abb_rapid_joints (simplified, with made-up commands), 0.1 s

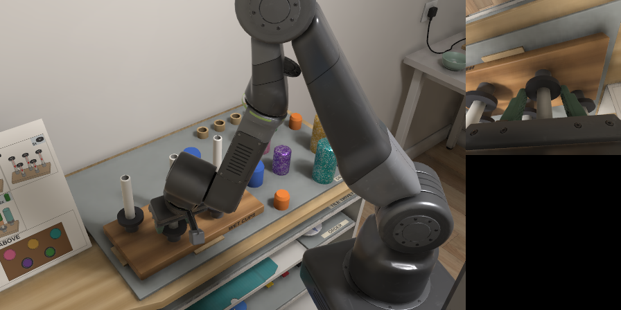R joints -65 43 119 -82 21 134, 325 361 78, 42 7 -91, -17 98 -1, 55. Torso joints 532. Base. Camera -401 497 839, 74 -27 -62, -32 -95 3
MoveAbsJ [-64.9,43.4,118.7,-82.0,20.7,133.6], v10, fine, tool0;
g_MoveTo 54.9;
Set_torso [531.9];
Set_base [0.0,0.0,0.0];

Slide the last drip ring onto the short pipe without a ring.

MoveAbsJ [-64.6,43.6,118.6,-82.7,20.4,134.1], v30, fine, tool0;
g_MoveTo 71.9;
Set_base [0.1,-0.2,0.0];
